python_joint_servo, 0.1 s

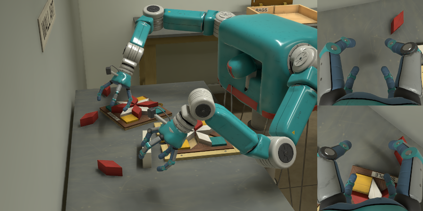R joints 86 55 -88 98 -112 45 0, 592 -161 103, 52 28 -80, -18 -89 -43, 93, tips 0 -53 123, 52 0 123, 0 53 123, -53 0 123. L joints 39 29 3 97 -139 94 -52, 598 311 136, 58 -27 -77, 20 -87 46, 75, tips 0 45 123, 44 0 123, 0 -44 123, -44 0 123. Torso joints 434. Base. Camera 929 1269 759, -31 -85 -42, -93 35 -2
right.servo_j([1.493, 0.959, -1.537, 1.704, -1.954, 0.779, 0.007])
right.gripper.move(0.093)
right.move_thumb(0.000, -0.053, 0.123)
right.move_index(0.052, 0.000, 0.123)
right.move_middle(0.000, 0.053, 0.123)
right.move_ring(-0.053, 0.000, 0.123)
left.servo_j([0.685, 0.511, 0.058, 1.689, -2.427, 1.636, -0.907])
left.gripper.move(0.075)
left.move_thumb(0.000, 0.045, 0.123)
left.move_index(0.044, 0.000, 0.123)
left.move_middle(0.000, -0.044, 0.123)
left.move_ring(-0.044, 0.000, 0.123)
torso.move(0.434)
base.move(0.000, 0.000, 0.000)

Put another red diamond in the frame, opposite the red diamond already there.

right.servo_j([1.489, 0.911, -1.540, 1.515, -1.892, 0.788, -0.025])
right.move_ring(-0.052, 0.000, 0.123)
left.servo_j([0.682, 0.509, 0.057, 1.685, -2.429, 1.631, -0.910])
left.gripper.move(0.076)
torso.move(0.435)
base.move(0.000, 0.000, -0.001)
